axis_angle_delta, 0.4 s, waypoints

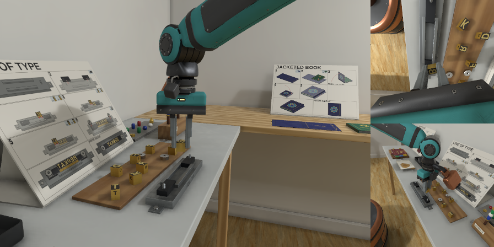R 575 -284 78, 0 0 -100, 92 39 0, 21. Camera 330 274 262, 38 -90 -22, -92 -39 1

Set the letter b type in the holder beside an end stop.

position: -1.2 1.3 -1.1; rotation: 0.00 0.00 -1.00 16.8; gripper: 0.0
